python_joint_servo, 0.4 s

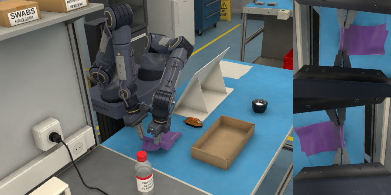R joints -14 35 -37 143 -31 -11 14, 304 -254 82, 21 3 -98, 3 -100 -2, 3. L joints -34 89 34 50 -42 74 -110, 391 -249 80, -21 1 -98, -4 100 2, 3. Torso joints 587. Base. Camera 1096 -1091 880, -59 66 -47, 78 63 -8
right.servo_j([-0.243, 0.617, -0.639, 2.497, -0.548, -0.200, 0.236])
right.gripper.move(0.003)
left.servo_j([-0.589, 1.554, 0.591, 0.881, -0.740, 1.299, -1.914])
left.gripper.move(0.003)
torso.move(0.587)
base.move(0.000, 0.000, 0.000)

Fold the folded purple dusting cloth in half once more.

right.servo_j([-0.086, 0.757, -0.602, 2.458, -0.593, -0.339, 0.211])
right.gripper.move(0.000)
left.servo_j([-0.632, 1.657, 0.573, 0.765, -0.745, 1.304, -1.933])
left.gripper.move(0.000)
